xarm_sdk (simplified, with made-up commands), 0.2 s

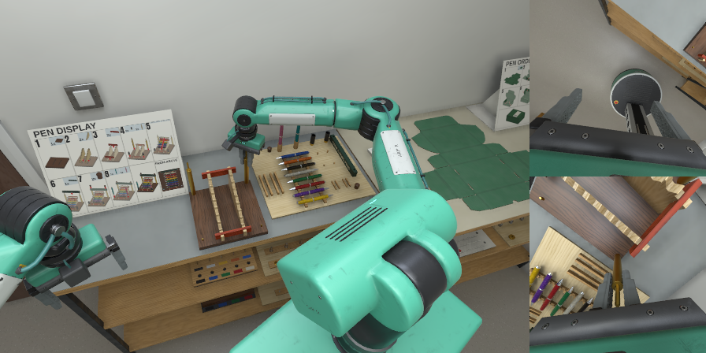R 655 -248 131, 0 0 -100, 89 46 0, 15. L 426 282 331, 0 0 -100, 0 -100 0, 110. Camera 45 201 915, 50 -44 -75, -63 -78 4
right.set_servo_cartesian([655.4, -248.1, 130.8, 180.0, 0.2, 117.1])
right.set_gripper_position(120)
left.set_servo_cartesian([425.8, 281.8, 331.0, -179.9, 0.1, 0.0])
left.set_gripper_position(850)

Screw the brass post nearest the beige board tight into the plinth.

right.set_servo_cartesian([654.8, -245.4, 130.9, 180.1, 0.2, 88.4])
right.set_gripper_position(0)
left.set_servo_cartesian([425.9, 282.2, 331.1, -180.0, 0.1, 0.0])
